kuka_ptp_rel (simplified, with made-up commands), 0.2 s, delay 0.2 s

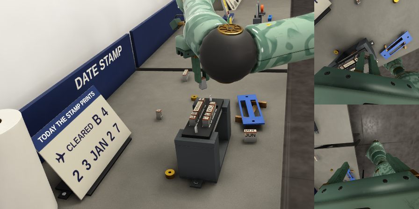R joints 141 39 -105 104 -94 120 -115, 388 -181 363, 0 -1 -100, -71 -71 1, 110. L joints 106 84 -90 118 138 -122 68, 360 408 187, 1 0 -100, -15 -99 0, 13. Torso joints 397. Base. Camera -256 892 535, 78 -42 -47, -54 -83 -14

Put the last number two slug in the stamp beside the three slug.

R: PTP_REL {A1 -0.03, A2 -0.02, A3 -0.04, A4 -0.07, A5 -0.02, A6 -0.01, A7 -0.07}
L: PTP_REL {A1 -0.57, A2 3.98, A3 1.37, A4 3.12, A5 1.18, A6 -1.07, A7 -15.65}
L: GRIP(7.2)
